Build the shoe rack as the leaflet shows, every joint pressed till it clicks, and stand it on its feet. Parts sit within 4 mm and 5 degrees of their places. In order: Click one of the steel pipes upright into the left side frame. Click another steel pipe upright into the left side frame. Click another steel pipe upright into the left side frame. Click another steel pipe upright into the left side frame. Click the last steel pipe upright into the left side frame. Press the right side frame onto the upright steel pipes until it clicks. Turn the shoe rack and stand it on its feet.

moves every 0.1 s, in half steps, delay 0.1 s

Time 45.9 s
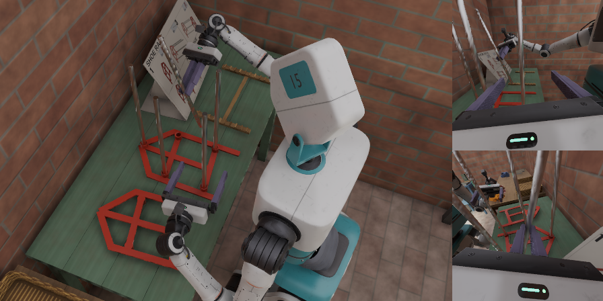C556 R478796506462543418417524550014e563789523 L498797434531507595594487470128e525837334

R476520481506480532500
R487528490502488517500
R495526497501496507500
R500518500
R501510502
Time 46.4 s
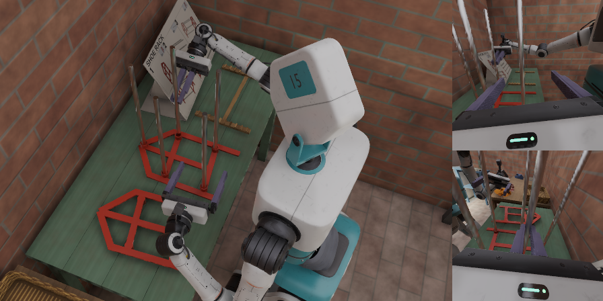C556 R472801502466536413407500536014e556789518 L498797434531507595594487470128e525837334

hold
hold
hold
R499504498
R497512497
R497522497
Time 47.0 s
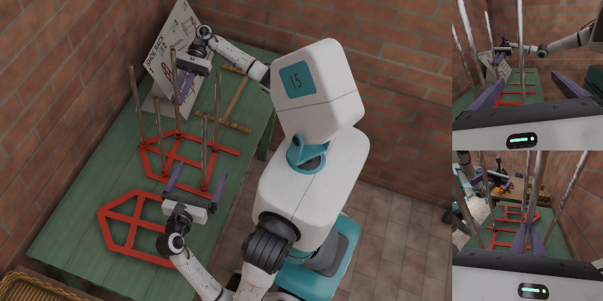C556 R472803502466537413407500536014e556789518 L498797434531507595594487470128e525837334

R499530498
R500532500
R500534500502498499500
R500534500504498499500
R500546500506500498500
